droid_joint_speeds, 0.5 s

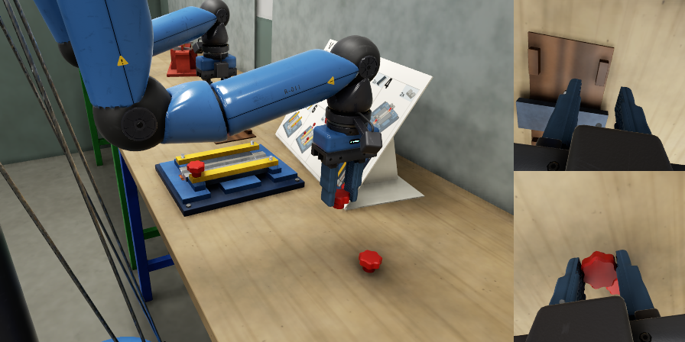R joints 14 -1 104 -1 -104 -90, 417 -305 948, 0 -1 -100, 97 -25 0, 34. L joints 0 9 95 0 -104 -100, 491 215 961, 0 0 -100, -99 17 0, 37. Torso joints 832. Base. Camera -58 -713 1303, 53 72 -45, 81 -59 1

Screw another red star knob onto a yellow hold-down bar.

[-0.76, 0.12, -0.05, 0.00, -0.06, -0.83, 1.00, 0.00, 0.00, 0.00, 0.00, 0.00, 0.00, 0.61, 0.000, 0.000, 0.000, 0.000]
